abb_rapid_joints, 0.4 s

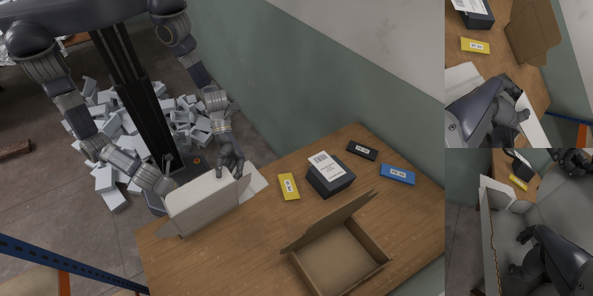R joints -4 31 -25 70 29 -64 -30, 536 32 857, 3 -1 -100, 58 81 1, 55, tips 14 15 123, 23 85 125, 6 85 125, -10 41 65, -21 39 59. L joints 37 23 -44 105 20 -64 114, 588 135 1053, 63 -74 -23, -50 -61 62, 26, tips 23 -27 124, 22 -67 125, 6 -69 125, -10 -40 62, -21 -40 56. Torso joints 652. Base. Camera 913 18 1643, -57 22 -79, 45 89 -8
T_ROB_R: MoveAbsJ [-4.2,30.5,-24.7,69.6,28.8,-63.7,-30.0], vmax, fine, tool0;
T_ROB_R: g_MoveTo 55.0;
T_ROB_R: Set_thumb [14.4,15.3,123.2];
T_ROB_R: Set_index [23.2,85.1,124.7];
T_ROB_R: Set_middle [6.1,85.4,124.8];
T_ROB_R: Set_ring [-9.8,40.8,64.7];
T_ROB_R: Set_little [-21.0,39.3,58.7];
T_ROB_L: MoveAbsJ [36.7,22.8,-44.0,105.1,19.5,-64.3,114.0], vmax, fine, tool0;
T_ROB_L: g_MoveTo 25.7;
T_ROB_L: Set_thumb [22.6,-27.3,124.1];
T_ROB_L: Set_index [22.0,-66.6,124.8];
T_ROB_L: Set_middle [6.3,-69.4,125.0];
T_ROB_L: Set_ring [-10.0,-40.4,62.3];
T_ROB_L: Set_little [-21.1,-39.8,56.3];
Set_torso [651.6];
Set_base [0.0,0.0,0.0];

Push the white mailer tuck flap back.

T_ROB_R: MoveAbsJ [-4.2,29.9,-24.9,68.2,28.8,-63.0,-30.8], vmax, fine, tool0;
T_ROB_R: g_MoveTo 63.6;
T_ROB_R: Set_thumb [14.6,7.8,123.9];
T_ROB_R: Set_index [23.4,85.7,125.5];
T_ROB_R: Set_middle [6.1,86.0,125.3];
T_ROB_R: Set_ring [-9.9,41.0,63.8];
T_ROB_R: Set_little [-20.6,39.3,58.9];
T_ROB_L: MoveAbsJ [43.3,13.9,-50.7,104.3,13.1,-45.5,97.0], vmax, fine, tool0;
T_ROB_L: g_MoveTo 29.2;
T_ROB_L: Set_thumb [15.5,-25.9,124.3];
T_ROB_L: Set_index [23.2,-69.1,125.5];
T_ROB_L: Set_middle [6.3,-69.0,125.1];
T_ROB_L: Set_ring [-10.0,-40.6,63.7];
T_ROB_L: Set_little [-21.1,-39.8,58.3];
Set_torso [650.7];
Set_base [-0.1,0.0,0.0];
